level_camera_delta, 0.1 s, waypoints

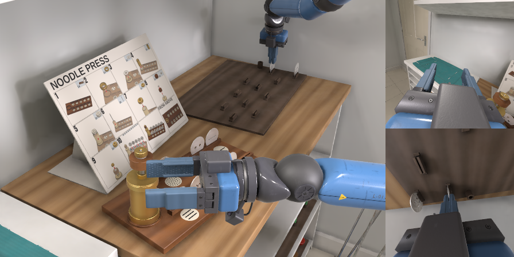R 319 605 1585, 9 98 18, -89 0 46, 1. L -53 401 525, -100 0 -7, -7 1 100, 63. Base. Camera 670, 1 50 86, 100 -1 0

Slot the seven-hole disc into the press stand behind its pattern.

R500490500500500500499 L500500500500500500500 B501500500
